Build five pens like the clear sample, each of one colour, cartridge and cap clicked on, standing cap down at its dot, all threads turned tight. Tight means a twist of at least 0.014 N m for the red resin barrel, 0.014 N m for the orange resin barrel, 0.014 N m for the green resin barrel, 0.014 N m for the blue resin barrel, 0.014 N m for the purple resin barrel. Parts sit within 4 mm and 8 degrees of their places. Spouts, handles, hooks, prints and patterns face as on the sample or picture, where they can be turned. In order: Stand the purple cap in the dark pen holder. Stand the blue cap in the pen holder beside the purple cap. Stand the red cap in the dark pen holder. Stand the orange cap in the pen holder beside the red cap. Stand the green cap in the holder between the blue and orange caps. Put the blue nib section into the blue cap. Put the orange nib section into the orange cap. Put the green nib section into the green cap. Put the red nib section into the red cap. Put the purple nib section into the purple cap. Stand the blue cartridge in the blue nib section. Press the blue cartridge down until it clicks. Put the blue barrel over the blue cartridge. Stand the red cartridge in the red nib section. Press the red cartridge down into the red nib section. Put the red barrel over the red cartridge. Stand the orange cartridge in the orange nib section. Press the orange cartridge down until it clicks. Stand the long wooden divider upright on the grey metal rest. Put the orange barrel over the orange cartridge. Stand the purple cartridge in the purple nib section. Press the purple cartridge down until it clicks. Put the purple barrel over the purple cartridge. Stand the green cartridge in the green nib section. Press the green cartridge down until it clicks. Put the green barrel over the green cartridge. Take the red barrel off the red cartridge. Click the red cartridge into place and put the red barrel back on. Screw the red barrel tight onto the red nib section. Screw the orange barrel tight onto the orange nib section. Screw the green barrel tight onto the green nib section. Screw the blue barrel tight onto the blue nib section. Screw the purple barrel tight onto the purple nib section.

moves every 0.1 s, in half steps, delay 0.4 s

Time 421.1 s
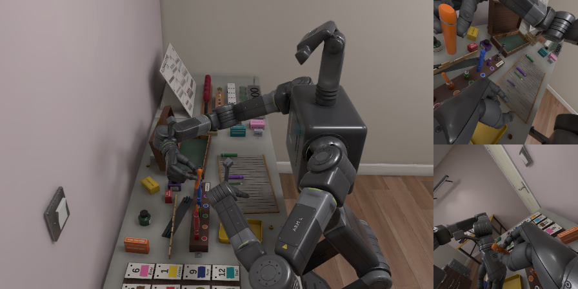C534 R485687481587516452452498412001t516535624i517558625m506545562r490543556l478542551e513687575 L524709488573552545567457440011t515472625i516435626m507456574r490460566l479461560e534674378

hold
R503498503
R503498503
hold
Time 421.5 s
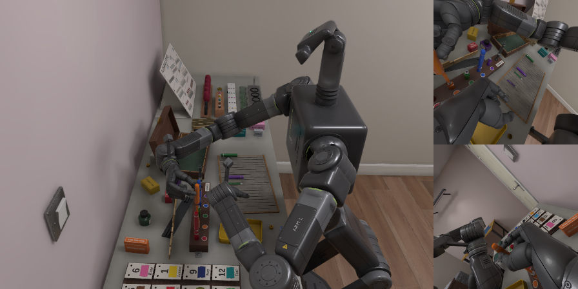C534 R485695476586507449449500414001t516535624i517558625m506545562r490543556l478542551e515691572 L524709488573552545568457440011t515472625i516435626m507456574r490460566l479461560e535674378

hold
R503498506
hold
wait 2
R500504503504500501500
